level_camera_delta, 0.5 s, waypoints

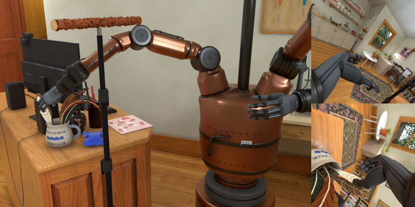R -462 398 1240, -46 66 60, -66 20 -72, 37, tips 13 15 104, 18 64 105, 3 65 105, -10 65 102. L 266 247 796, -92 11 37, 37 -2 93, 81, tips 13 10 103, 18 -89 104, 3 -89 105, -11 -90 102. Camera 598, 0 30 96, 100 1 0

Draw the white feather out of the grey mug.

R490512500514500500499t500499500i500501501m500499500r500500500 L500500500
